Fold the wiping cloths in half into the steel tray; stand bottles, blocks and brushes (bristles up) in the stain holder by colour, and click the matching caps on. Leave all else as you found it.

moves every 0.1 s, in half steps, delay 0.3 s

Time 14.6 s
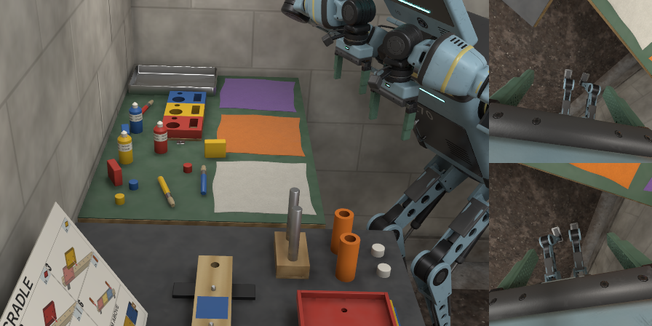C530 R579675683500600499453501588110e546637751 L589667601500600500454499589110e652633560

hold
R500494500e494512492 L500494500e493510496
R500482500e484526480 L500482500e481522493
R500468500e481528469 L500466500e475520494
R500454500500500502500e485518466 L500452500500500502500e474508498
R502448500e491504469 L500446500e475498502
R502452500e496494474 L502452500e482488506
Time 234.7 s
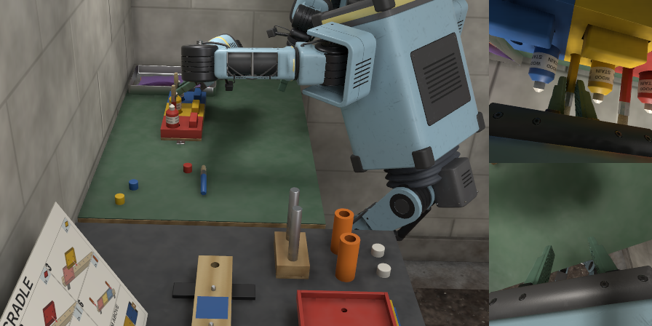C530 R532686703474597504516500599054e571637773 L450698714419558501499500400015e473645642

hold
hold
hold
hold
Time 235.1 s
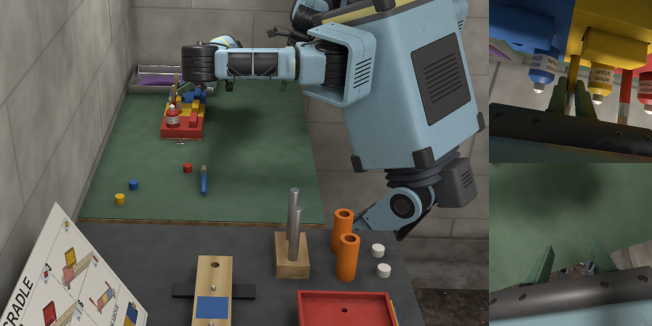C530 R532686703474597504516500599054e571637773 L450698715419558501499500400015e473646643

hold
L500500500500500500510
L500500500500500500509
hold
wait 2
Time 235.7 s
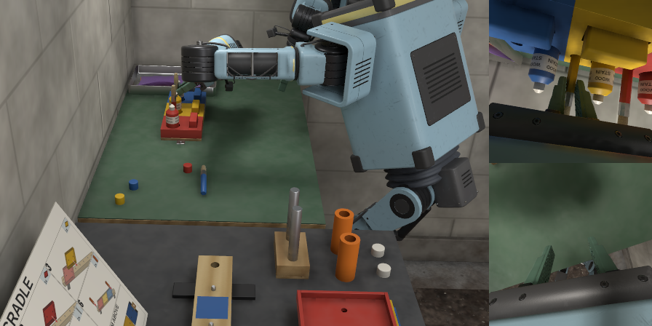C530 R532686703474597504516500599054e571637773 L450698715419558501499500400017e473646642

hold
hold
hold
L504498499
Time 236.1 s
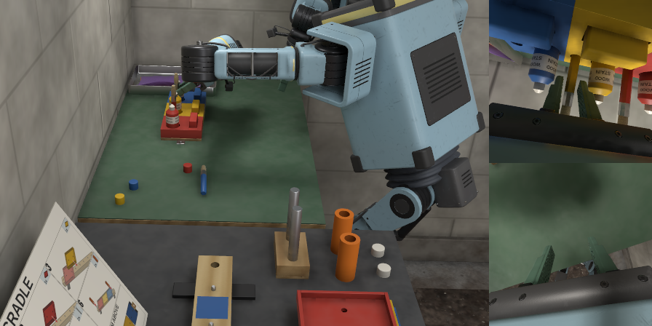C530 R532686703474597504516500599054e571637773 L450698714419558501499500400024e473646642

L508496500500500498500
L516490500501500494500
L523486499499500494512
L525482498500502492500
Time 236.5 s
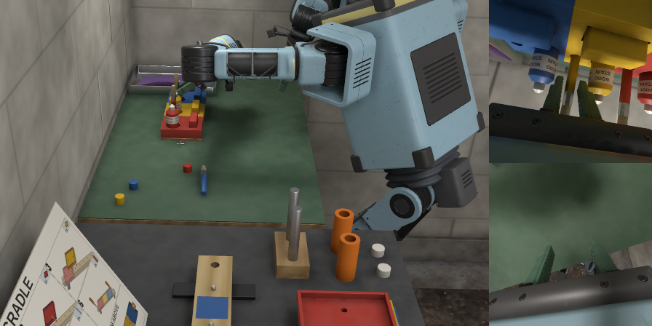C530 R532686703474597504516500599054e571637773 L451698714419558501499500400024e473646642

L523482497499504487500
L523480491496510481500
L521478489496518474500
L520476486496522472500
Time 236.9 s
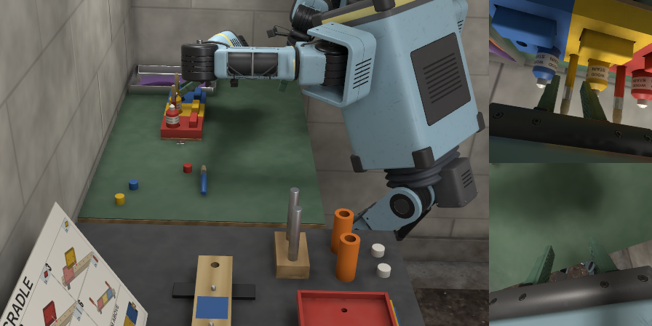C530 R532686703474597504516500599054e571637773 L455695714422562502498500400036e473644642

L518474484497522470500
L519476482495522470500
L519478480494520472500
L519484470492522473500
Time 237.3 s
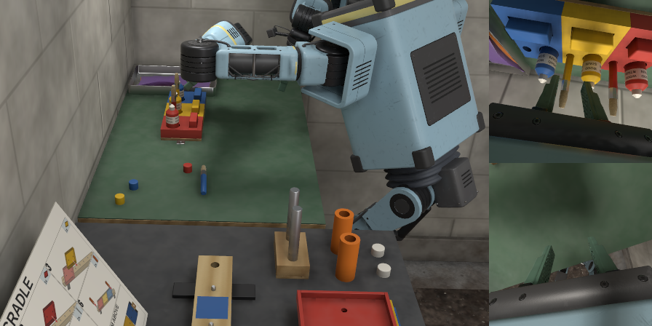C530 R532686703474597504516500599054e571637773 L460690712434575508486499401036e473641634

L516488459487524476500
L513496445482524479500
L511504437479524483500
L510506432479526485500
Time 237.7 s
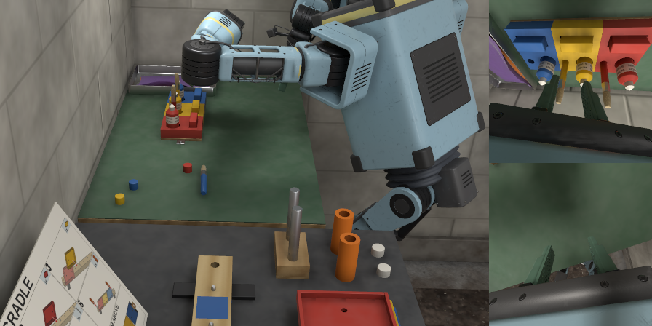C530 R532686703474597504516500599054e571637773 L464685707453587514470499405036e475638623

L510506432479526485500
L510506430479526485500
L510508430479526485500
L510506430479526483500
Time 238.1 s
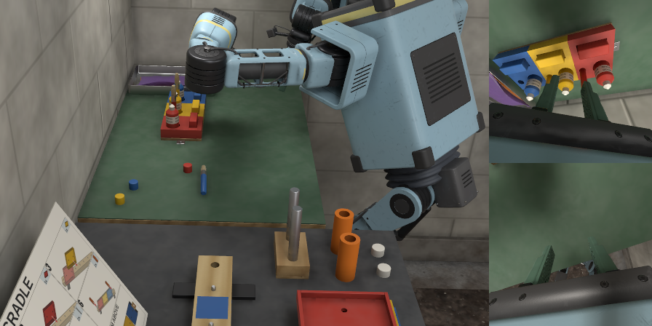C530 R532686703474597504516500599054e571637773 L467685694468594508452491413036e479638612

L510506430479526483500
L510506430479526485500
L511506429479526485500
L509504428479526485500
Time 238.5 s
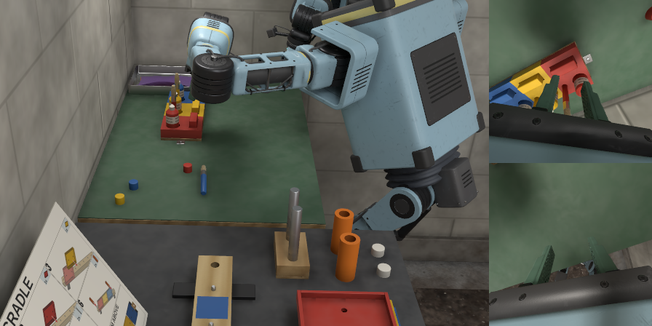C530 R532686703474597504516500599054e571637773 L469687679480598499434486426036e483639602

L508504430479526485500
L508504430479526485500
L508504430479526485500
L508502430479526485500
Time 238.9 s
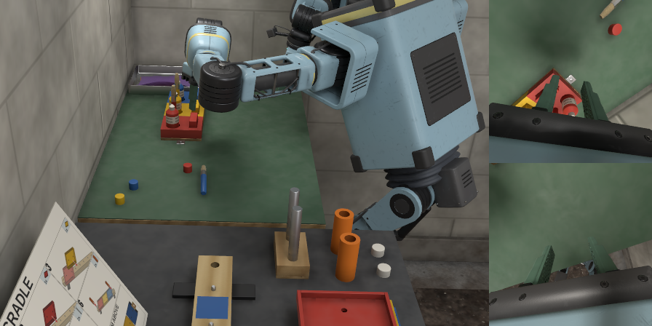C530 R532686703474597504516500599054e571637773 L471688663490599486419484443036e488641594

L507502434479524485500
L505502454484516488500
L502502476491508494500
L501500486497506497500
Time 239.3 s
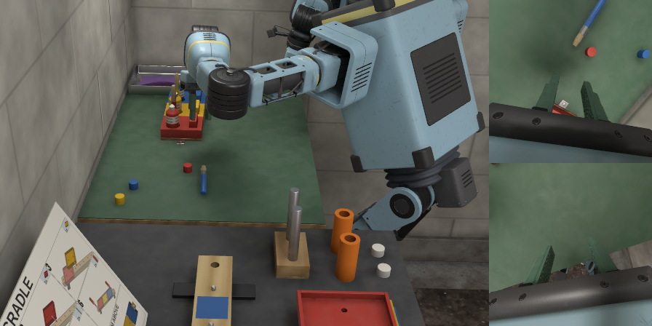C530 R532686703474597504516500599054e571637773 L473689648497596473408487463036e493642588

L501500486497504497500
L502500484497504497500
L501502486495506497500
L501502488495506497500
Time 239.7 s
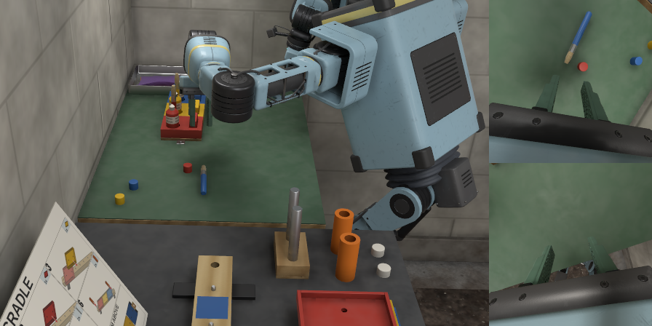C530 R532686703474597504516500599054e571637773 L473689640500594465404490473036e495643585

L501500486497504497500
L502500484497504497500
Re498500500 L502500484495506497500e505490495
Re498500500 L502500476493510496500e508482492
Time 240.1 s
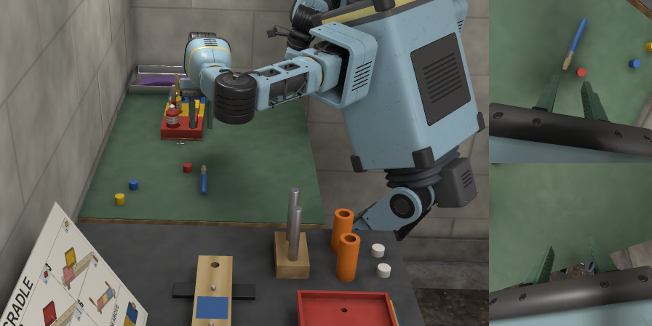C530 R532686703474597504516500599054e571637773 L474689637501593462403491477036e496643584

L502500466489514493500e515482487
L504500456486516490500e517480488
L505506454488516491500e520476484
L505518454488516491500e521478482
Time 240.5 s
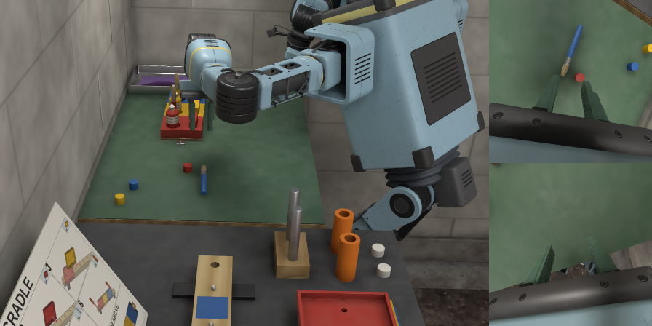C530 R532685703474597504516500599054e571637773 L474690634501591459402493481036e497641582

L506530458491512494500e520482484
L505542468497504497500e514484491
L506550477e510490494
L505550481500500500500
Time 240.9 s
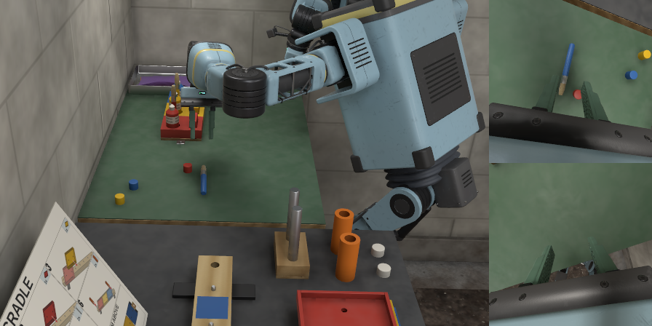C530 R532686703474597504516500599054e571638773 L475692624502587450400499494036e501637579

L504544484
L503530488
L501516494
L500506498
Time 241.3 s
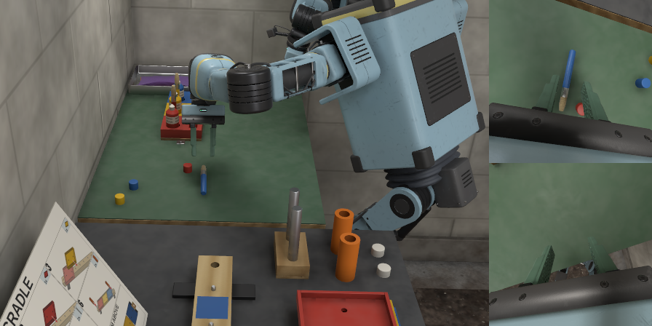C530 R532686703474597504516500599054e571637773 L476702618502586449400500496036e504634577

hold
hold
hold
L500504500
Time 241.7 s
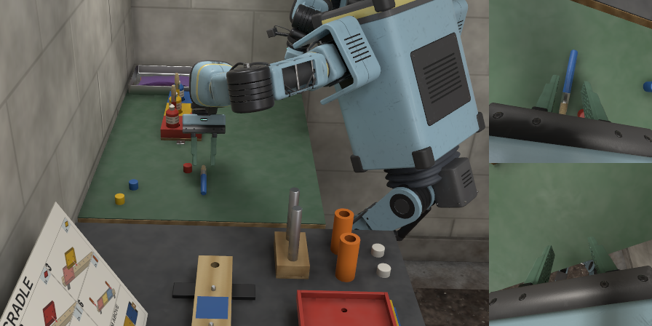C530 R532686703474597504516500599054e571638773 L476706616502586449400500496036e504634577

L500510500
L500512502
L500512502
L500510502
L500510502
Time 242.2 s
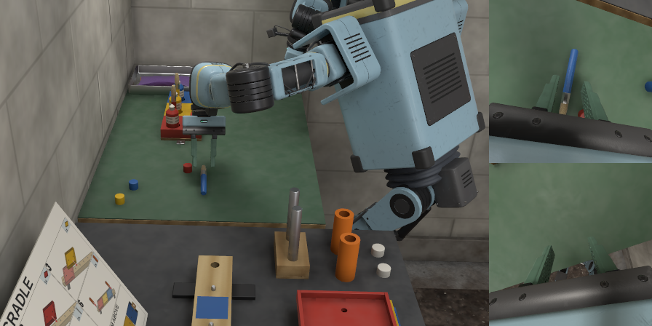C530 R532686703474597504516500599054e571638773 L476707616502586449400500496036e504634577

L500512502
L500512502
L500512502
L500510502
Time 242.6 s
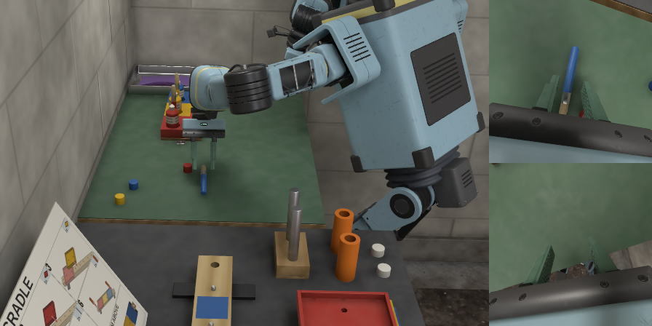C530 R532686703474597504516500599054e571638773 L476710617502586449400500496036e503635578

L500510500
L500512500
L500510500
L500508502500498498500
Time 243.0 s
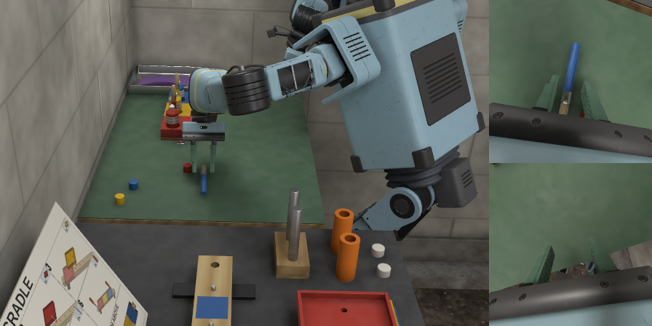C530 R532686703474597504516500599054e571638773 L476712617502586449400500496036e502636578

L500506502
L500506500500500500500
L500506500
hold
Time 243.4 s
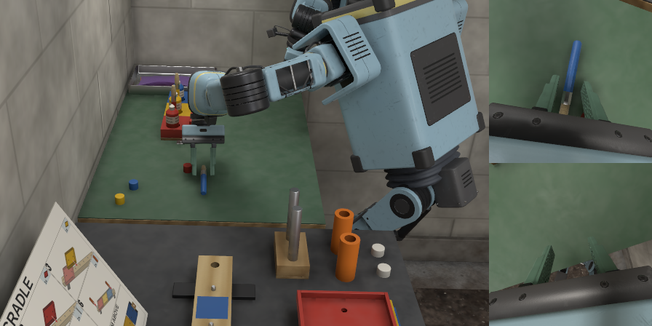C530 R532686703474597504516500599054e571638773 L476714617503586449400501495036e501637579

L500504500
L500506500
L500506500
L500504500
